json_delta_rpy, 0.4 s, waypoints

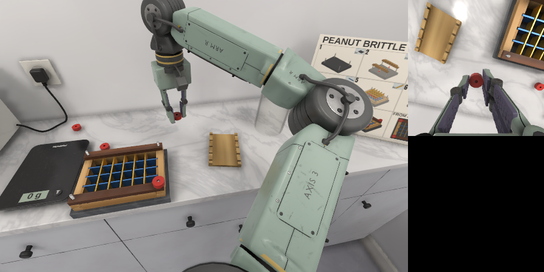R 674 158 123, 1 0 -100, -55 83 -1, 25. Base. Head 9 43. Camera 239 12 449, 73 11 -68, 15 -99 0

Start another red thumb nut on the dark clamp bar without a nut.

{"arm": {"position": {"x": -69.1, "y": 35.4, "z": -2.4}, "rotation": {"roll": 0.3, "pitch": 0.6, "yaw": 26.7}, "grip": 0.00}}
